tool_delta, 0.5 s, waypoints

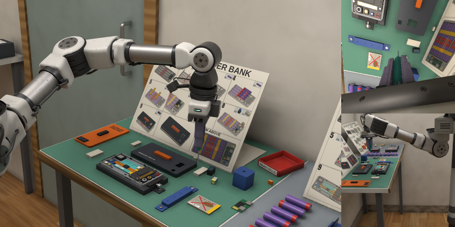R 90 490 1014, -1 100 0, 26 0 97, 14. Base. Camera 1466, 1 38 92, 100 -3 0

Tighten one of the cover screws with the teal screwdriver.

R571486503501500364486 B500500500
